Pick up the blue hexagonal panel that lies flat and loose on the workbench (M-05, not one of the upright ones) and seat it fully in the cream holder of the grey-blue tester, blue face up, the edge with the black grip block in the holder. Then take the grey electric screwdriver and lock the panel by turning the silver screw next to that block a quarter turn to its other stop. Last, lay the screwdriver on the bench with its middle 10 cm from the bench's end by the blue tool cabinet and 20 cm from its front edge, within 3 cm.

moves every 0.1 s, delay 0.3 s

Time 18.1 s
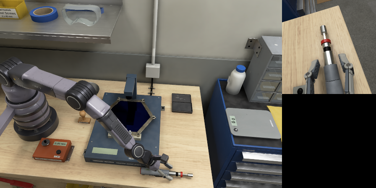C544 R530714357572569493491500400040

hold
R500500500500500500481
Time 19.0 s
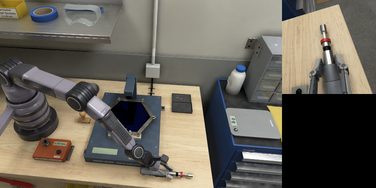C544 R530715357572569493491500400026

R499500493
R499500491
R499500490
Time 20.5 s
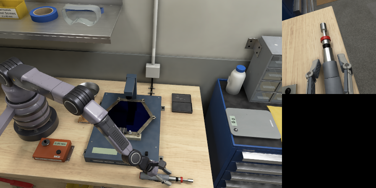C544 R527715352574567493491500400036

hold
hold
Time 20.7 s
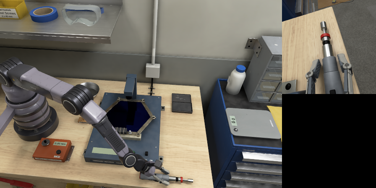C544 R525715352577564493491500400036

hold
R500499500500500500464
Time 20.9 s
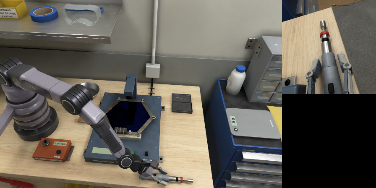C544 R523715352578562492490500400036

hold
R500500500
hold
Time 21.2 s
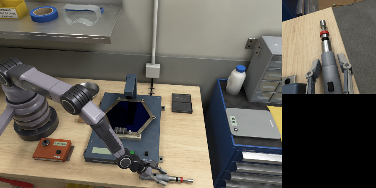C544 R523715352578562492490500400036

hold
hold
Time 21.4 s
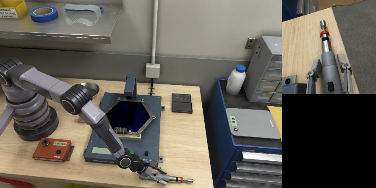C544 R523715352578562492490500400031

hold
hold
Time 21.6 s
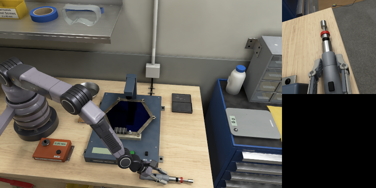C544 R523715352578562492490500400027

R500493500
R500484500499499500500
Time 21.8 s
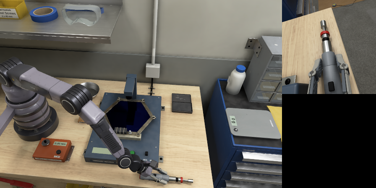C544 R523715352578562492490500400027

R501472500495495499500
R499466501491491500500
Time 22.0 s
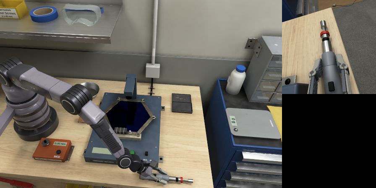C544 R523715352578562492490500400027

R497465502485485501500
R495467504479479501500
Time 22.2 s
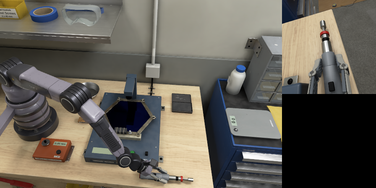C544 R523711352578562493492498400027

R494471505476475501500
R493474505474474501500
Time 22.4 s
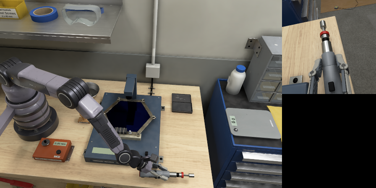C544 R523703353579561494500490401027

R492476506473473500500
R492477506473473499500
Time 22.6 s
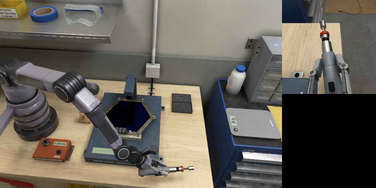C544 R522696354579561497518472405027

R491478506473473499500
R490479507474473499500
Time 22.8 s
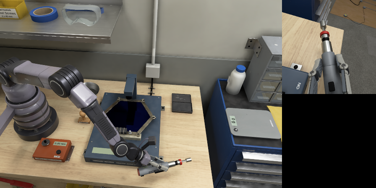C544 R520691355579561500536454418027

R488480507474473499500
R488481507474472498500
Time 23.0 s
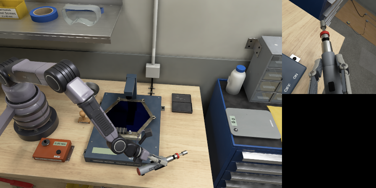C544 R518686356579561504550439438027

R487483508474472498500
R486484508474472497500
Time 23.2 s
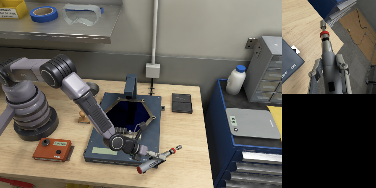C544 R516682358578562508560429463027

R486484508474472497500
R485486509475472497500
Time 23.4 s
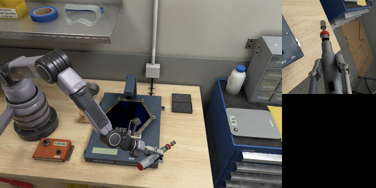C544 R513678360577563512564423491027

R483488510476471497500
R482489509476471496500
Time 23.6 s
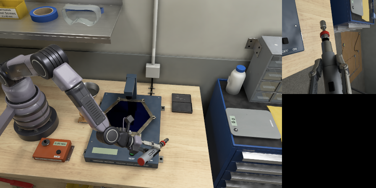C544 R510675361576563515562423513027

R482489509476471496500
R481491510477470496500
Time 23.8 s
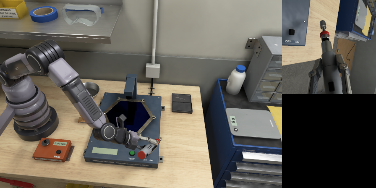C544 R506672364573565519552428547027

R479492510478469495500
R478493510478469495500
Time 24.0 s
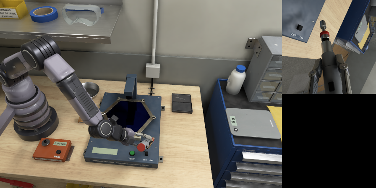C544 R502669366570567523537438569027

R477494511479469495500
R476496512480468495500
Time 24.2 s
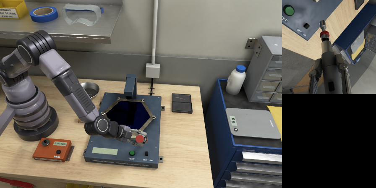C544 R499668367568569526523447582027

R476497511482469494500
R478497510484472495500
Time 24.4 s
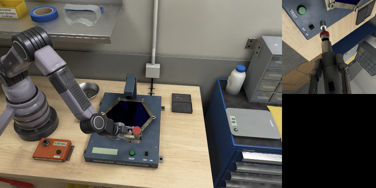C544 R494666370564571529500462592027

R482498508488477496500
R486499506491482497500
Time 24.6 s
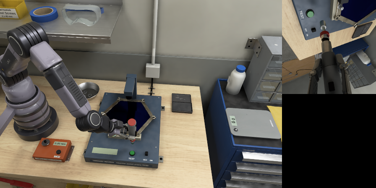C544 R487666373558574534470480594027

R490499504494488498500
R493499502497493498500
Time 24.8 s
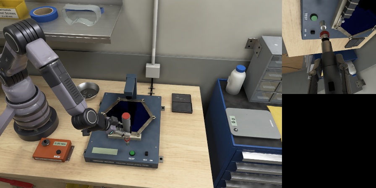C544 R483665375553576536452492587027

R496499501499496499500
R498499501499498500500
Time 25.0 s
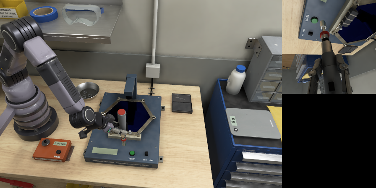C544 R480665376550578538441498581027

R500499501499499500500
hold
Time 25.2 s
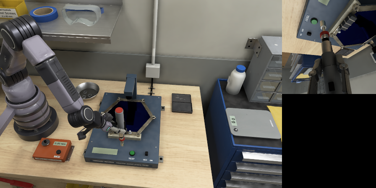C544 R479665376550578539438501578027

R500499500
hold
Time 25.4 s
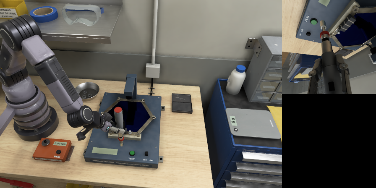C544 R479665377549578539437501578027

hold
R503500512
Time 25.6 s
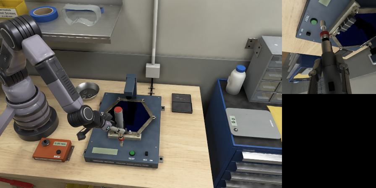C544 R479665377549578539437501577027

R507501524
R510502531
R511501532
